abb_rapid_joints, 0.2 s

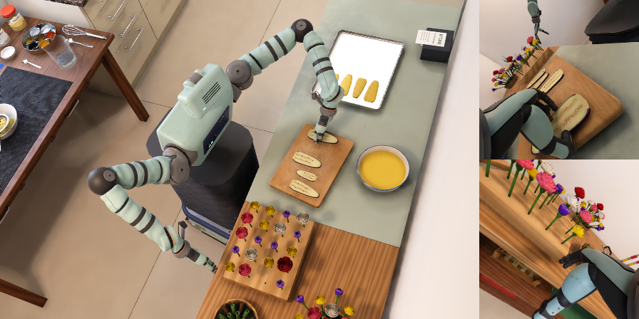R joints 43 147 -68 136 -58 10 172, 339 -451 57, -5 0 -100, 100 0 -5, 81, tips 13 -10 103, 18 89 104, 3 90 105. L joints 91 88 -86 113 142 -56 -43, 465 226 21, 0 0 -100, -8 100 0, 25, tips 13 -13 90, 14 -66 91, 5 -36 59. Torso joints 152. Base. Camera 962 -657 1672, -39 33 -86, 84 51 -18
T_ROB_R: MoveAbsJ [43.0,146.9,-67.6,136.5,-58.5,10.0,172.4], vmax, fine, tool0;
T_ROB_R: g_MoveTo 80.6;
T_ROB_R: Set_thumb [12.6,-10.3,103.3];
T_ROB_R: Set_index [17.8,89.0,104.3];
T_ROB_R: Set_middle [3.4,89.6,105.3];
T_ROB_L: MoveAbsJ [91.4,87.8,-85.7,113.0,142.2,-55.9,-42.5], vmax, fine, tool0;
T_ROB_L: g_MoveTo 25.4;
T_ROB_L: Set_thumb [13.3,-13.4,90.4];
T_ROB_L: Set_index [13.6,-66.4,91.4];
T_ROB_L: Set_middle [5.3,-36.4,59.4];
Set_torso [151.9];
Set_base [0.0,0.0,0.0];

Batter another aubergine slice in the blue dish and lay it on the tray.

T_ROB_L: MoveAbsJ [93.2,87.0,-85.3,111.4,142.4,-56.8,-38.9], vmax, fine, tool0;
T_ROB_L: g_MoveTo 10.4;
T_ROB_L: Set_thumb [13.4,-17.0,89.6];
T_ROB_L: Set_index [14.2,-63.2,90.6];
T_ROB_L: Set_middle [5.3,-36.4,56.9];
